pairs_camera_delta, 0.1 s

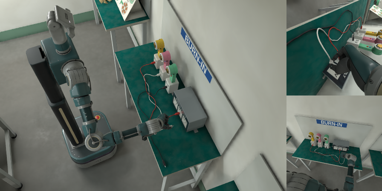R 157 185 1689, 74 35 57, -30 -58 76, 1, tips 17 35 124, 18 56 126, 6 44 63, -10 43 56, -22 42 51. Base. Camera 2396, 0 -54 -84

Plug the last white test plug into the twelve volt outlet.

position x=+10 y=+2 z=+19 rotation rx=-0.2 ry=-0.6 rz=-0.9 grip=-1 thumb thumb_x=+4 thumb_y=+22 thumb_z=-8 index index_x=+2 index_y=-22 index_z=-10 middle middle_x=+0 middle_y=+0 middle_z=+0 ring ring_x=+0 ring_y=-1 ring_z=+0 little little_x=+0 little_y=+0 little_z=+0 | base forward=+0 left=+0 turn_left=+0.0
